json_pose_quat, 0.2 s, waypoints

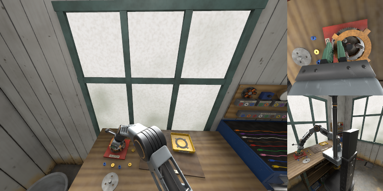R 502 417 96, 5 50 -86, 100 -8 1, 15. Base. Camera 31 170 771, 89 3 -46, 4 -100 0
{"arm": {"position": [0.502, 0.417, 0.096], "rotation": [0.174, -0.710, -0.655, -0.194], "gripper": 0.015}, "base": [0.000, 0.000, 0.000]}

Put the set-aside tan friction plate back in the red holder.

{"arm": {"position": [0.502, 0.417, 0.080], "rotation": [0.173, -0.709, -0.655, -0.196], "gripper": 0.000}, "base": [0.000, 0.000, -0.001]}
